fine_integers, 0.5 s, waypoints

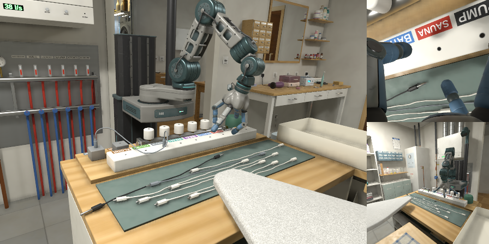R 437 145 891, -30 -15 -94, 85 41 -34, 70, tips 0 -45 158, 124 0 138, 0 45 158, -124 0 138. Base. Camera 1155 -541 1180, -80 53 -28, 54 84 4
43676,14550,89056,-15579,-24784,4312,7038,0,-4451,15777,12405,0,13812,0,4487,15770,-12395,0,13821,0,0,0

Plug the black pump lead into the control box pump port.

46345,11720,93733,-17667,-25800,370,7045,0,-4456,15773,12368,0,13805,0,4465,15774,-12375,0,13836,-2,0,2
